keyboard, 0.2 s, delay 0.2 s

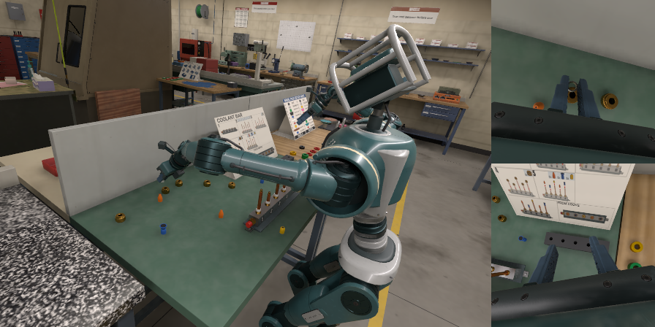R 306 322 1280, -60 79 14, 22 -1 98, 50. L -281 519 921, -56 76 33, 52 1 85, 15. Base. Camera 586, 4 42 91, 99 -10 0

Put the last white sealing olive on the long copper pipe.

L> d41 r13 w15 e6 x15
